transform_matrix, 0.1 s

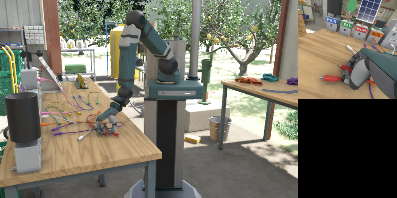R 405 -314 -3, 43 10 -90, 23 -97 0, 1, tips 17 34 106, 19 57 108, 7 44 63. Base. Camera 1569 -142 482, -97 2 -25, 2 100 1
matrix: 0.874 0.229 0.428 0.405 0.205 -0.973 0.103 -0.314 0.441 -0.002 -0.898 -0.003; gripper: 0.001; thumb: 0.017 0.034 0.106; index: 0.019 0.057 0.108; middle: 0.007 0.044 0.063
base: 0.000 0.000 0.000

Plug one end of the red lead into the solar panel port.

matrix: 0.826 0.117 0.552 0.407 0.099 -0.993 0.063 -0.314 0.556 0.003 -0.831 -0.004; gripper: 0.000; thumb: 0.018 0.040 0.103; index: 0.020 0.052 0.105
